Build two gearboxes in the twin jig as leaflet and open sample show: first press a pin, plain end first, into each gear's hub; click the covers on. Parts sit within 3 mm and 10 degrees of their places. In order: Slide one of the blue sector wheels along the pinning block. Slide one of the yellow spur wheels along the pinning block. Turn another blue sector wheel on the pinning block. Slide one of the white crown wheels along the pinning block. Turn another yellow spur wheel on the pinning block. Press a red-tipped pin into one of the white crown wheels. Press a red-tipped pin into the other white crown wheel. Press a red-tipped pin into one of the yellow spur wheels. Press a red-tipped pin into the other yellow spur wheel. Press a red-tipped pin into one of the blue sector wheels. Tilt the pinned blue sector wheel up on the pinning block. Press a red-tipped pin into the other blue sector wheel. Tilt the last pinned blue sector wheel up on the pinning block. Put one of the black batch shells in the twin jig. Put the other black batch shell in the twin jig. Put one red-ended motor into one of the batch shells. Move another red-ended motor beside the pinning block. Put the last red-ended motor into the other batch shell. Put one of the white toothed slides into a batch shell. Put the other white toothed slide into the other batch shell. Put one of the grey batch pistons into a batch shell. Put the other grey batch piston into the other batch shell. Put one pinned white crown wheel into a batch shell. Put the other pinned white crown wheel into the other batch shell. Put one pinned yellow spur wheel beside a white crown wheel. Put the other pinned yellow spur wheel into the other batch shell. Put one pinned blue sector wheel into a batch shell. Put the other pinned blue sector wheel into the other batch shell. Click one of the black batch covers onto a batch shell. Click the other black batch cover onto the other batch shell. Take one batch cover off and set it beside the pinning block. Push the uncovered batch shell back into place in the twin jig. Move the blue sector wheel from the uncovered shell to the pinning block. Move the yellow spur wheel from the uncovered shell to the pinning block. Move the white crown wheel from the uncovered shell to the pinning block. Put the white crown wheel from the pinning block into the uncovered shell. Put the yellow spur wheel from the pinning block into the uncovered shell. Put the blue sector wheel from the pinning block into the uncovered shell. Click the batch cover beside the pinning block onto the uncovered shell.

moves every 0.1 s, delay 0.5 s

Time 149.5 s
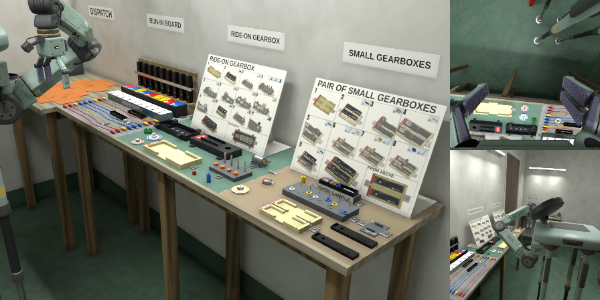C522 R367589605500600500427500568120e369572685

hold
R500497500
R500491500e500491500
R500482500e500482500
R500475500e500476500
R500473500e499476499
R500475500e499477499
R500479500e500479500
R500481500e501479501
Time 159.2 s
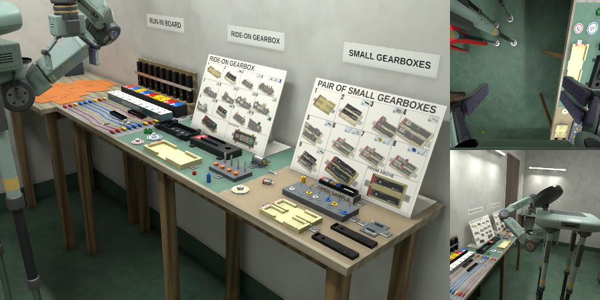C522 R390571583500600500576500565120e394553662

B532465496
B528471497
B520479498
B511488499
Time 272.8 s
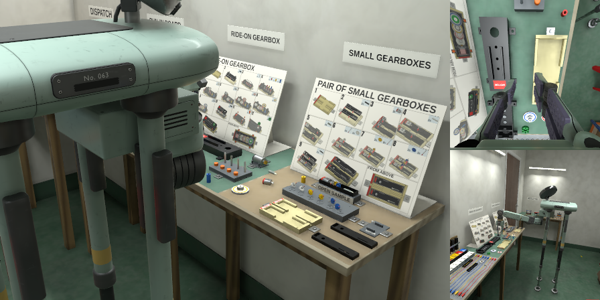C522 R468623635500600500424500435034e426580557

B503529500
B503532499
B503534499
B503537500
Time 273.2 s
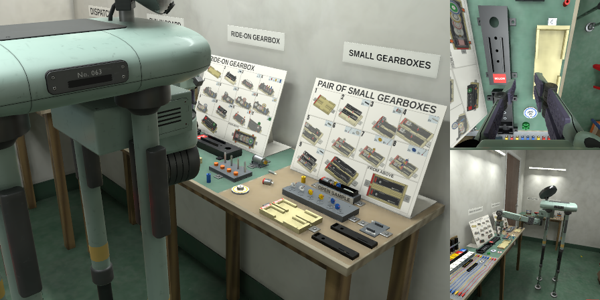C522 R463623641500600500424500435034e421580564

B504539500
B504541500
B504542500
B504543500
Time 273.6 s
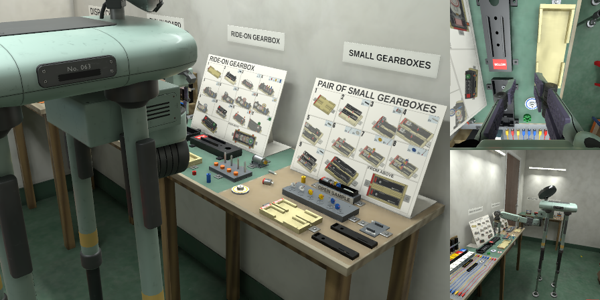C522 R456623651500600500424500435034e414580574

B504545499
B504546499
B504547500
B504547500
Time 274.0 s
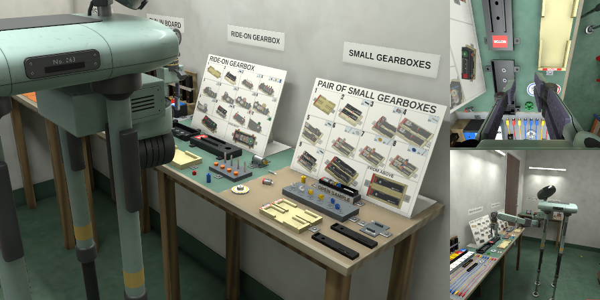C522 R447623665500600500424500435034e404580588

B505547500
B505547500
B504545500
B504545499
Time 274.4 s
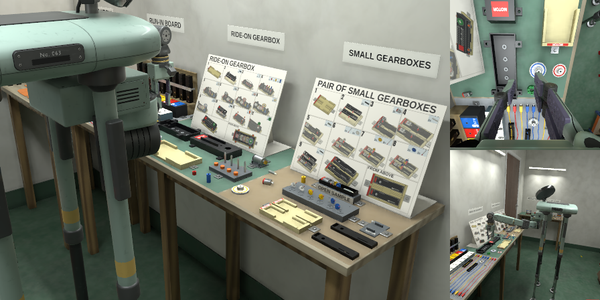C522 R436623680500600500424500435034e393580604

B504543499
B504542500
B504539500
B503537500
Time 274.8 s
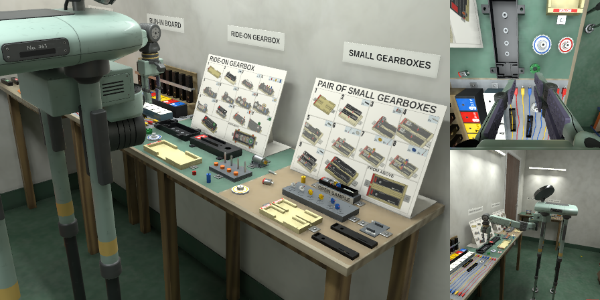C522 R425623696500600500424500435034e381580620

B503534500
B503532500
B503529500
B503527499
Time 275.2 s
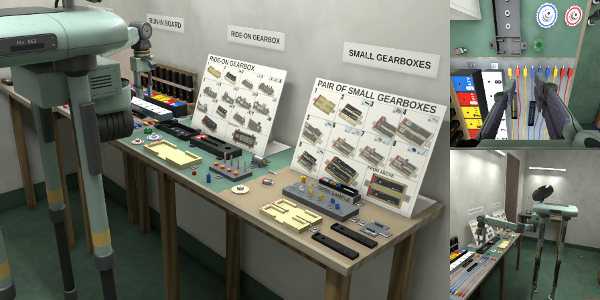C522 R414623711500600500424500435034e371580634

B502524500
B502520500
B501516500
B501514500
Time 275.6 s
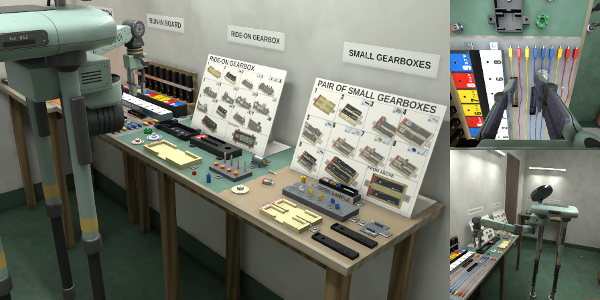C522 R406623722500600500424500435034e364580645

B501510500
B501506500
hold
hold
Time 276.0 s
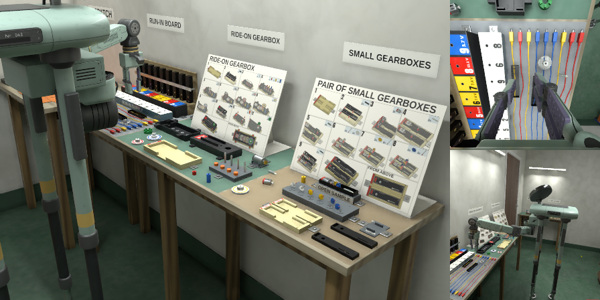C522 R401623730500600500424500435034e359580653

R500501501
R501509507
R502518514
R503527521
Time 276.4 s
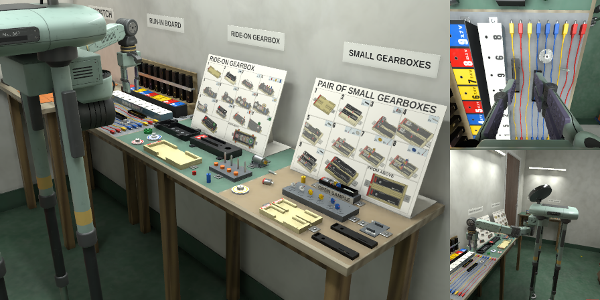C522 R399623733500600500424500435034e357580655

R503531524
R502529518
R501523509
R500512503
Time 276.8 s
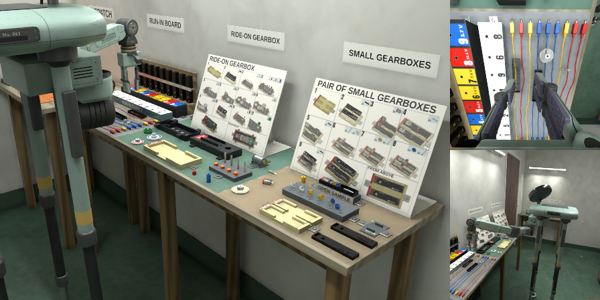C522 R399625735500600500424500435034e359582657

hold
hold
hold
hold
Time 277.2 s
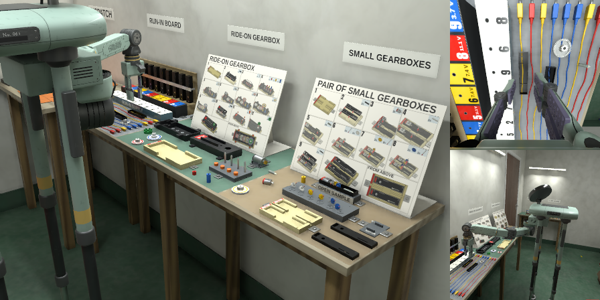C522 R400637743500600499424500435034e365588661

R499505500500500500496
R499511499
R499514499
R499514500
R499513500
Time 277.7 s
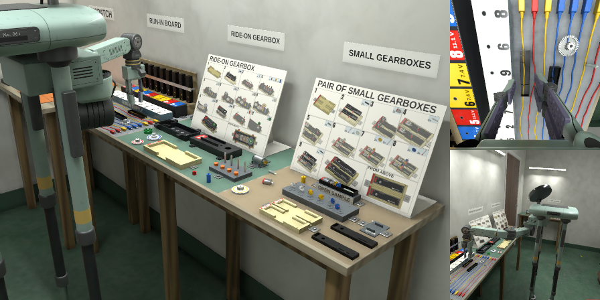C522 R400639743500600500424500435034e365588661

R500513500
R500512500
R500511500500500500504
R500510500
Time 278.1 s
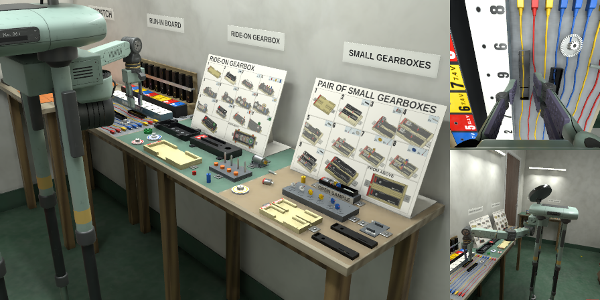C522 R400644743500600500424500435030e363591661

R501508500
R501506500
hold
hold
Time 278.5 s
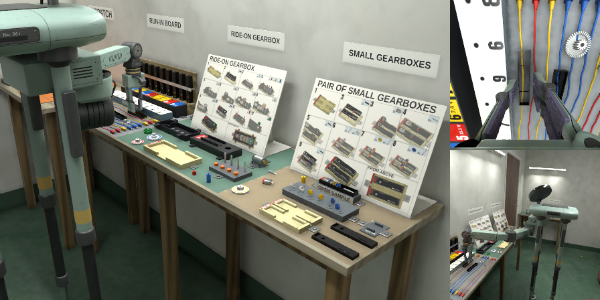C522 R400649743500600500424500435030e363593661

hold
hold
hold
R502501501
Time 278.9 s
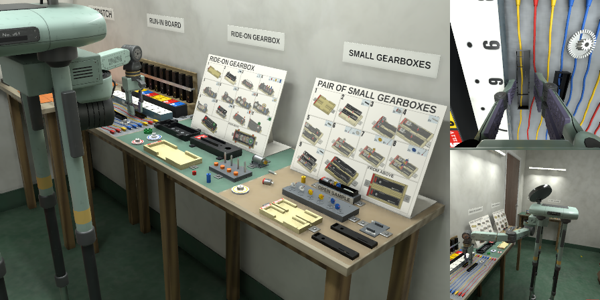C522 R399651743500600500424500435033e362594660

R502501502501500500500
R503501502
hold
R503501501
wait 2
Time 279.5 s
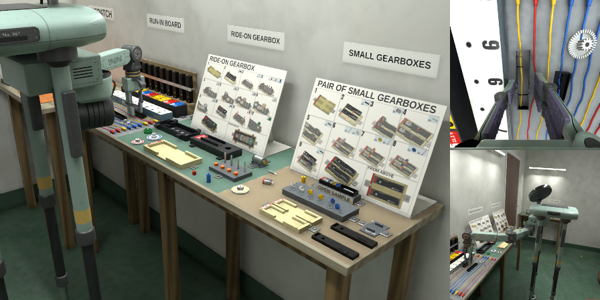C522 R399651743500600500424500435033e362594660

R502501501500500500484
hold
hold
hold
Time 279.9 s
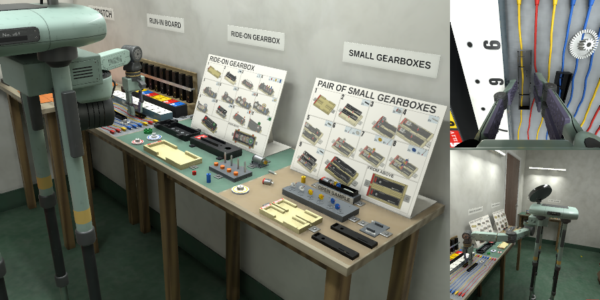C522 R400651743500600501424501435033e362594660

hold
hold
R500500500500500500493
hold
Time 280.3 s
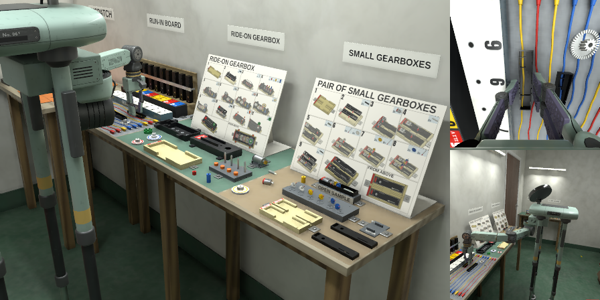C522 R400651743500600501424501434025e362594660

R500500500500500500504
hold
hold
hold
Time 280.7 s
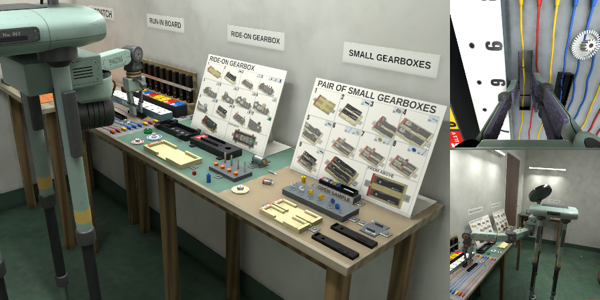C522 R400651743500600501424501435024e362594660

hold
R500485500
R501469499
R505455492
R510453482
R516455472
R521462464
R525477459
R527488455
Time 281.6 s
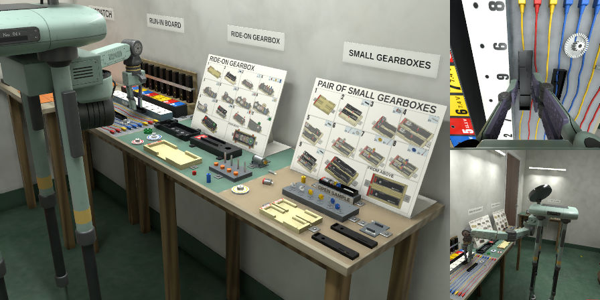C522 R401641742500600501424501435024e363589660

R528497452
R530499450
R531500449
R530501449
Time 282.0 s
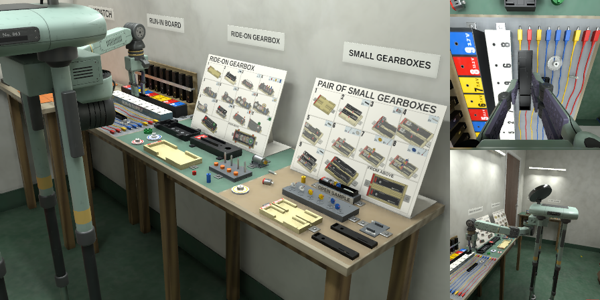C522 R409625728500600502424501435024e357580655

R530501451
R529501452498501500500
R529500452
R530501450
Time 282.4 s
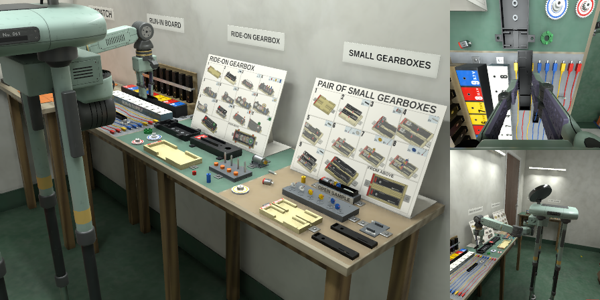C522 R421624708500600502424501435024e352578651

R530501450
R531500450
R530500451
R530500451
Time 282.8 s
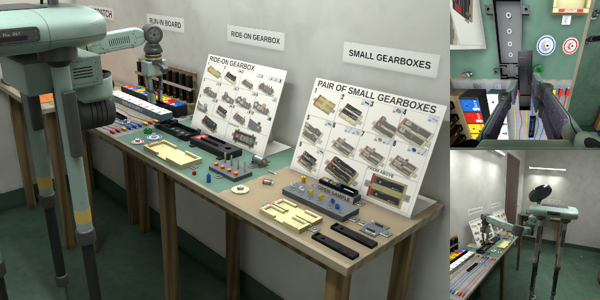C522 R433624688500600501424500435024e352576650

R530500451
R530501450
R530501450e533503516
R530500450e538504517
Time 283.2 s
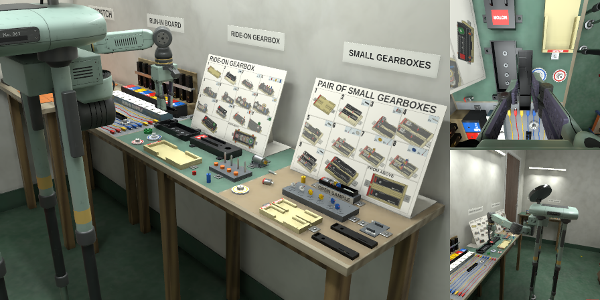C522 R446624667499600501424500435024e357572652

R529500452e540498513
R529500452e546502513
R530500451e550502511
R529500452e552497506
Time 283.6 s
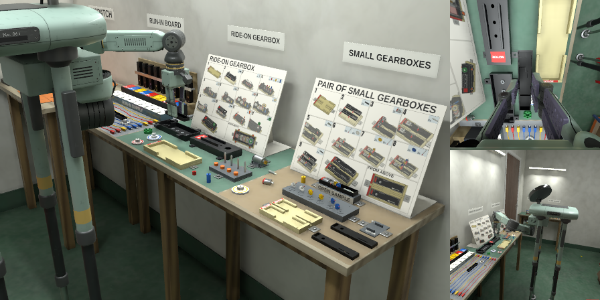C522 R458624646499600501424500435024e369569657

R529500450e558503505
R529500451e559502500
R530500451e559498494
R529499453e559503492
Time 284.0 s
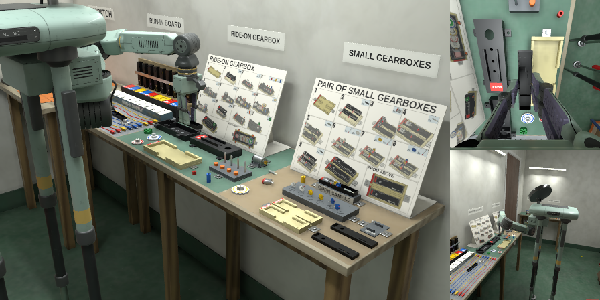C522 R470624626500600501424500435024e388569662

R529500451e561505488
R530501452
R531500450e558500476
R530499450e557508474
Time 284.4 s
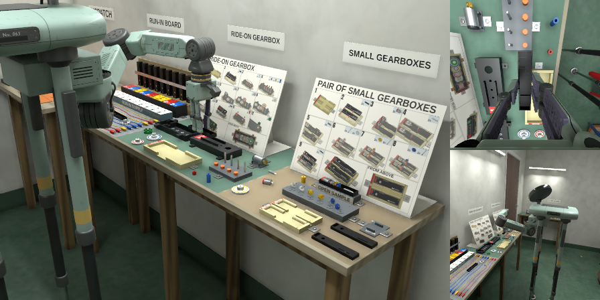C522 R482624606499600501424500435024e413568662

R529500451e553506470
R528501453e545499467
R529500452
R530500451
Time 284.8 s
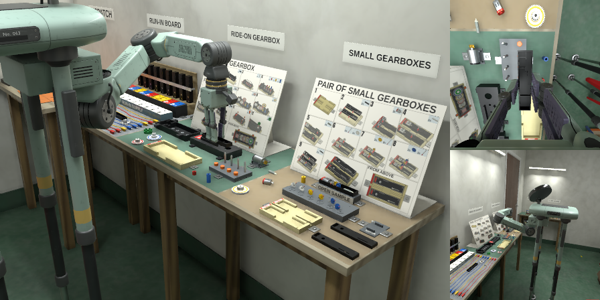C522 R495624585499600501424500435024e438568654

R530500451
R530500451
R529499452
R529500453
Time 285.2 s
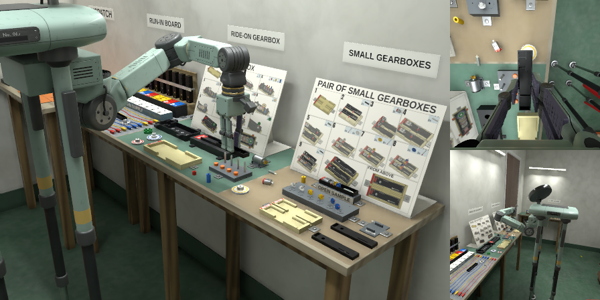C522 R507624565499600501424500435024e459569640

R529502453
R530507453
R526518459
R521527467
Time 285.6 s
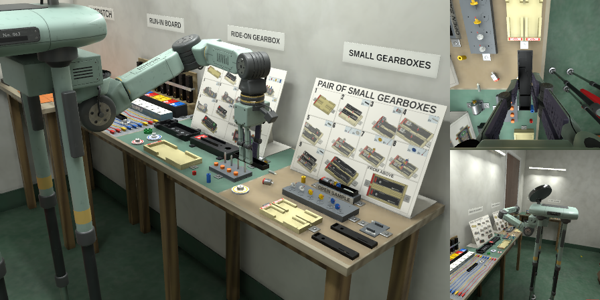C522 R519624544499600501424500435024e474569621

R513527481
R507521492
R503512499
hold
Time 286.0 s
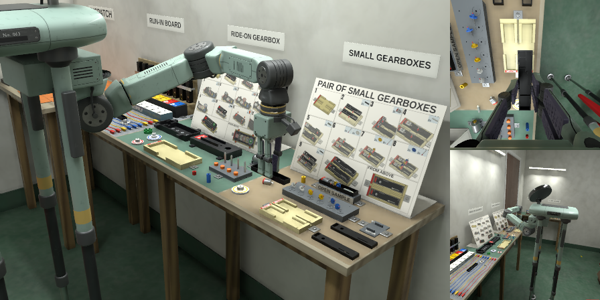C522 R530628524499600501424500435024e483572601

R501501501
hold
R500502500
R502509499
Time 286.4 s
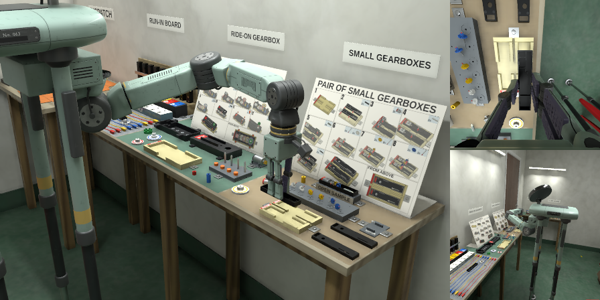C522 R534637519500600500424500435024e486577595

R503517498
R503521498
R502519498
R501512499
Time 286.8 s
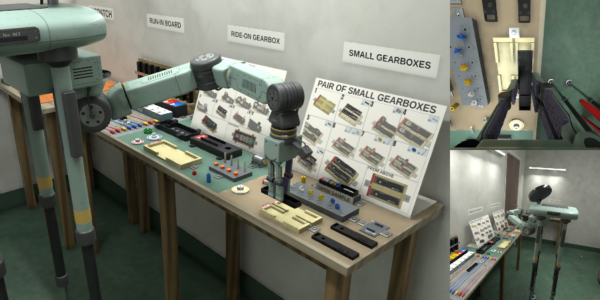C522 R534637519500600500424500435024e486577596

hold
hold
hold
hold
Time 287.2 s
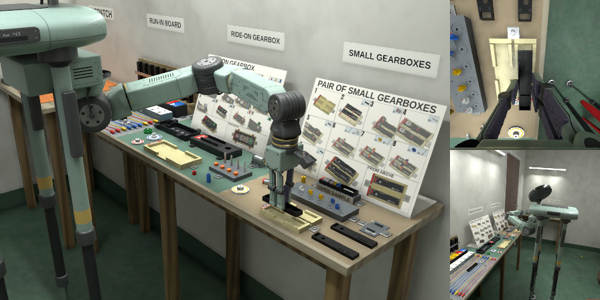C522 R535645518500600500424500435024e487581595

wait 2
R499502500
R499505500499500499500
R500507500
R500507501
R500507500
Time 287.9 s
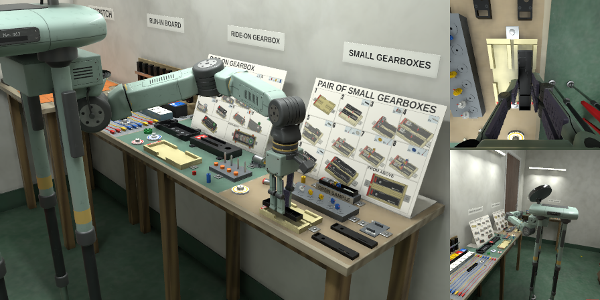C522 R535646518500600500424500435024e487581595

R500507500
hold
hold
hold
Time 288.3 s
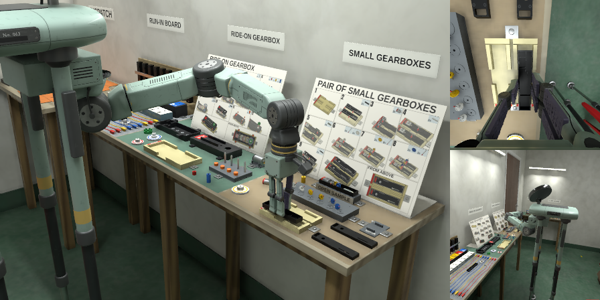C522 R535648518501600499424500435024e487582596

R499499500
R500494500500500500500
R500491500
R500492500
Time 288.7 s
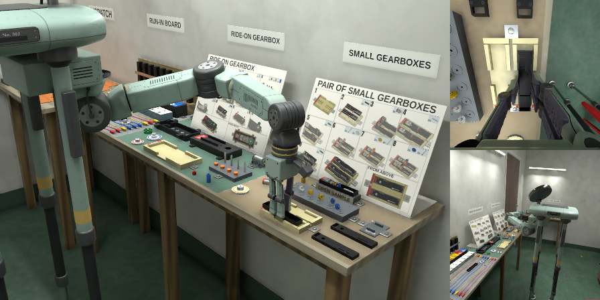C522 R535648518500600500424500435024e488583595

R500496500
hold
R500499500
hold
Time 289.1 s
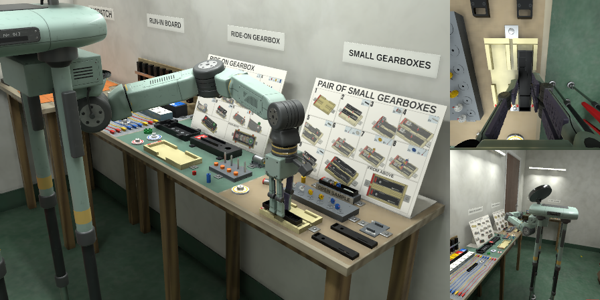C522 R535647518500600500424500435024e487582595

hold
hold
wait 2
R500503500498500499500
R499505501497500497500
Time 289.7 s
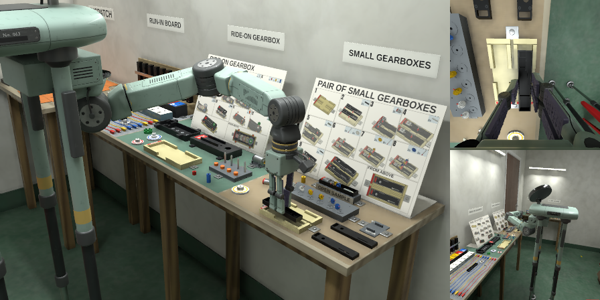C522 R535645518500600500424500435024e487581595

R499504501497500497500
hold
hold
hold
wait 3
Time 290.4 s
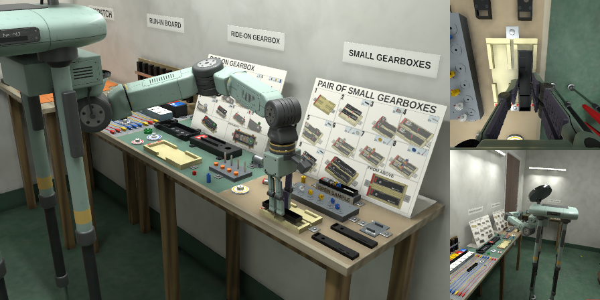C522 R535647518503600496424500435024e487582598

R500501500
R500501500500499499500
R500503500
R500505500
R500507500
R500507500
R500507500
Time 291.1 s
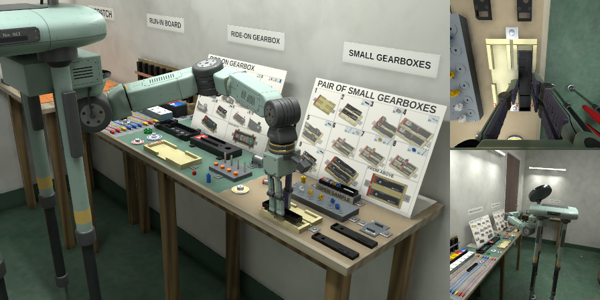C522 R535647518504600496424500435024e487582598

hold
hold
hold
R500499501
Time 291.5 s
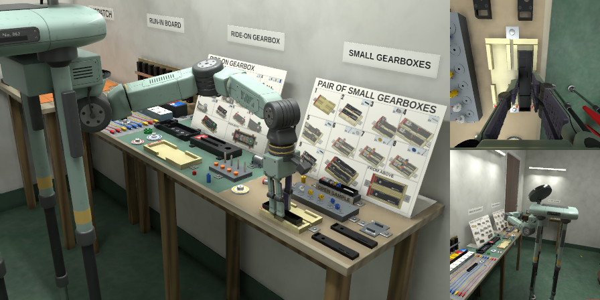C522 R535648518504600497424501435024e487582598

R500494501500500501500
R500491500
R500491499
R500495500
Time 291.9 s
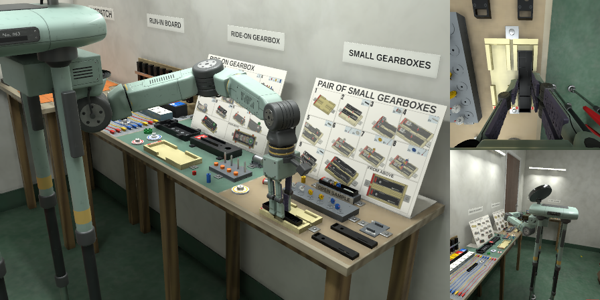C522 R535649518504600496424501435024e487583598

R500498500
hold
hold
hold
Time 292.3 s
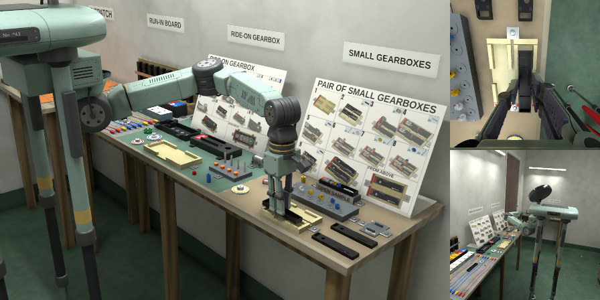C522 R535646518503600496424500435024e487581598

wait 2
R500503501497500498500
R499506501495501496500
hold
R499501500498500499500
hold
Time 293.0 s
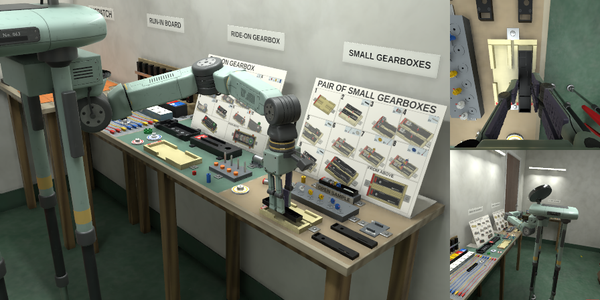C522 R535645518503600496424500435024e487581598

R500501500
hold
hold
hold
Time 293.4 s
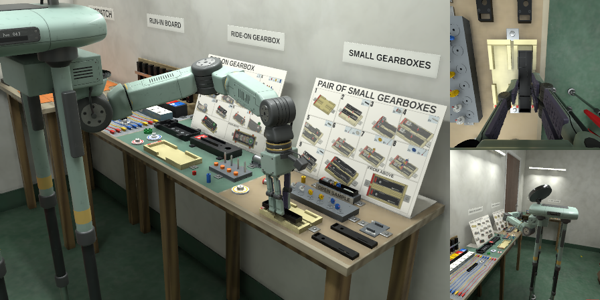C522 R535647519507599492424500435024e486582602

hold
hold
hold
R500500500499500499500
R500502500
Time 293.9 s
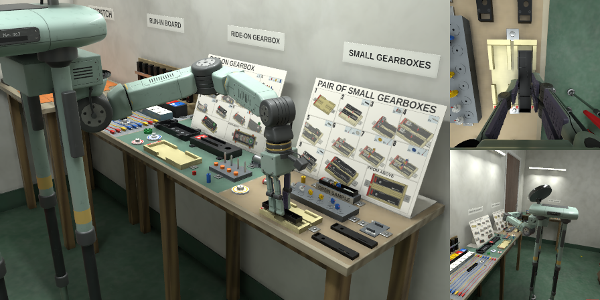C522 R535647519507599491424500435024e486582603

R500505500
R500507500
R500507500
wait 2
R500498500501500501500
R500493499
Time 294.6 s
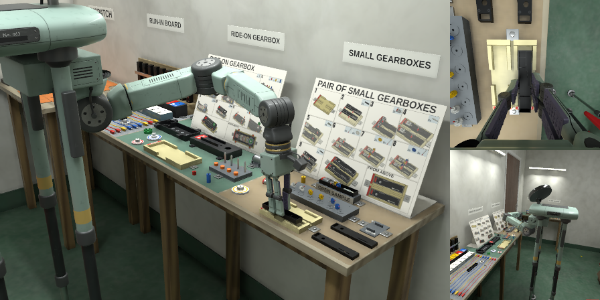C522 R535648519508599491424500435024e486583603

R503492496
R505494494
hold
hold
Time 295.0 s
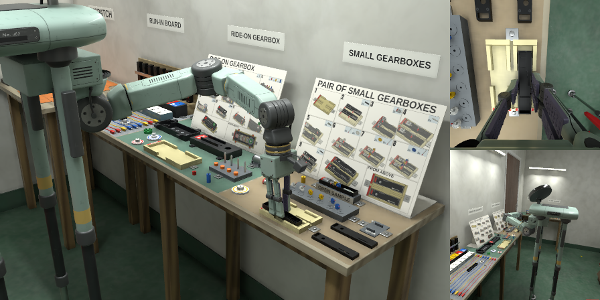C522 R535649518508599490424500435024e486583603

R500500500
hold
hold
hold
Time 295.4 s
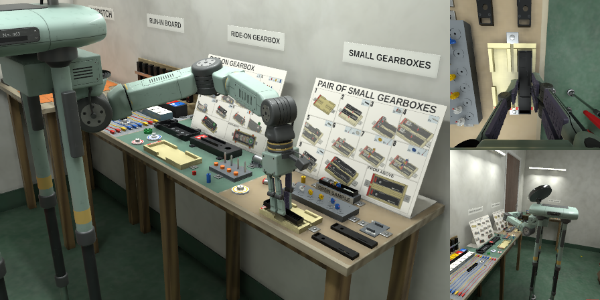C522 R536646517507599491424500435024e486582600

hold
hold
R500502501497500498500
R500504501495500496500
R500503501496500496500
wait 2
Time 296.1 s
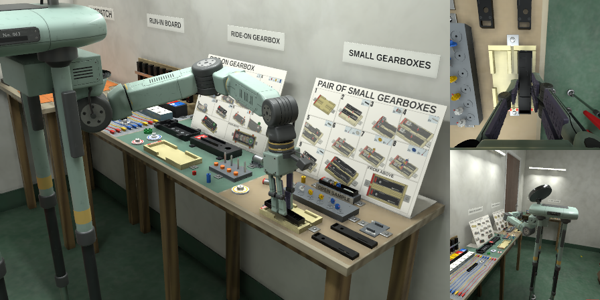C522 R536646517507599491424500435024e486582600

hold
hold
hold
hold
